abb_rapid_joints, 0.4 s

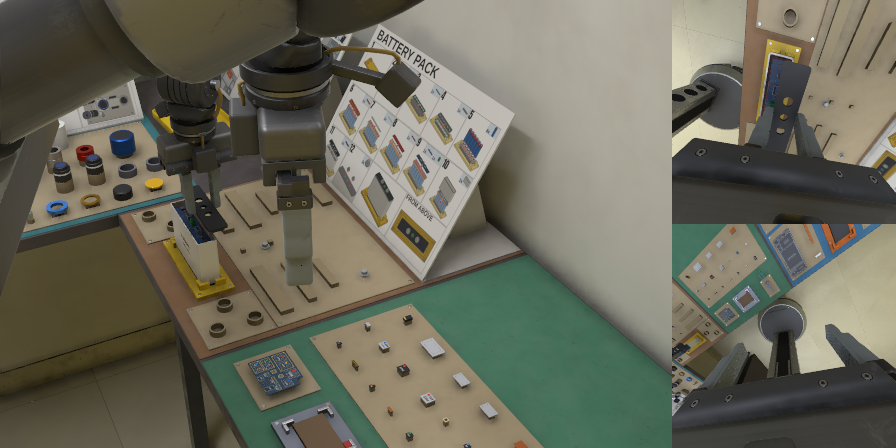R joints 120 18 -95 131 -74 24 -154, 372 -107 458, 0 0 -100, 0 -100 0, 110. L joints 48 83 -95 119 -49 -25 48, 251 489 120, 0 0 -100, 93 36 0, 30. Torso joints 920. Base. Camera 350 -723 868, 8 83 -55, 99 -10 -1
T_ROB_R: MoveAbsJ [119.8,17.6,-95.0,131.5,-73.6,23.9,-153.9], vmax, fine, tool0;
T_ROB_R: g_MoveTo 110.0;
T_ROB_L: MoveAbsJ [48.2,82.7,-95.0,119.4,-49.4,-25.4,48.2], vmax, fine, tool0;
T_ROB_L: g_MoveTo 30.3;
Set_torso [920.5];
Set_base [0.0,0.0,0.0];

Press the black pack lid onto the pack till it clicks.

T_ROB_L: MoveAbsJ [45.5,83.6,-96.4,120.7,-45.4,-27.3,46.8], vmax, fine, tool0;
T_ROB_L: g_MoveTo 21.8;
